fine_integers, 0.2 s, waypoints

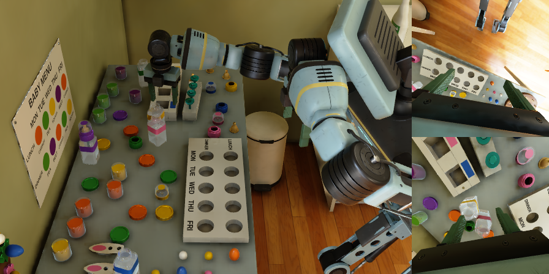R 647 -508 139, -1 -1 -100, -88 47 0, 68. L 361 -55 321, 0 0 -100, 0 100 0, 110. Base. Camera 763 823 1050, -15 -76 -63, -98 19 0
64680,-50844,13940,16052,-26851,57,6804,36148,-5521,32083,6,-31395,14,11000,0,0,0

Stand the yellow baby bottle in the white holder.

64665,-50802,13910,16051,-26850,54,6804,36117,-5497,32076,17,-31400,1,11000,0,1,0
